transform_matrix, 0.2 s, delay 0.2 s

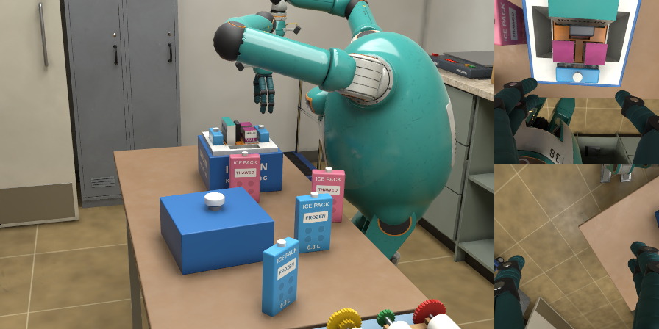R 371 -400 1096, 0 0 -100, 0 100 0, 126, tips 0 -75 146, 12 74 147, -12 74 147. L 332 9 1045, 0 0 -100, 46 -89 0, 96, tips 0 58 145, 12 -56 147, -12 -56 147. Base. Camera -54 1754 1504, 22 -91 -34, -97 -24 1
right matrix: -1.000 0.002 -0.001 0.371 0.002 1.000 -0.001 -0.400 0.001 -0.001 -1.000 1.096; gripper: 0.126; thumb: 0.000 -0.075 0.146; index: 0.012 0.074 0.147; middle: -0.012 0.074 0.147
left matrix: 0.887 0.461 -0.004 0.332 0.461 -0.887 0.003 0.009 -0.003 -0.004 -1.000 1.045; gripper: 0.096; thumb: 0.000 0.058 0.145; index: 0.012 -0.056 0.147; middle: -0.012 -0.056 0.147
base: 0.000 0.000 0.000

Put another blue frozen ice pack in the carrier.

right matrix: -1.000 0.001 -0.002 0.371 0.001 1.000 -0.002 -0.400 0.002 -0.002 -1.000 1.096
left matrix: 0.887 0.461 -0.006 0.332 0.461 -0.887 0.004 0.010 -0.003 -0.006 -1.000 1.045; thumb: 0.000 0.057 0.145
base: 0.000 -0.003 0.010
